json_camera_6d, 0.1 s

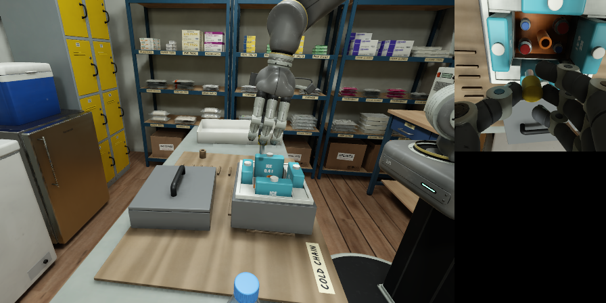R 99 -47 628, -17 93 33, -10 32 -94, 20, tips 0 -20 175, 30 14 176, 0 23 179, -30 14 176. Base. Camera 418, 2 -92 -39
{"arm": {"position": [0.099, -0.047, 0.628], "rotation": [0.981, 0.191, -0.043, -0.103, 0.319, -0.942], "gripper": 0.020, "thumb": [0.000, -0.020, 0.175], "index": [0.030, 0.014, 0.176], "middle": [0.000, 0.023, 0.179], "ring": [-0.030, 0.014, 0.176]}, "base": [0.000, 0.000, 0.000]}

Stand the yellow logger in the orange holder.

{"arm": {"position": [0.120, -0.015, 0.614], "rotation": [0.982, 0.181, -0.046, -0.102, 0.313, -0.944], "gripper": 0.005, "thumb": [0.000, -0.013, 0.172], "index": [0.030, 0.014, 0.176], "middle": [0.000, 0.011, 0.175], "ring": [-0.030, 0.014, 0.176]}, "base": [0.000, 0.000, 0.000]}
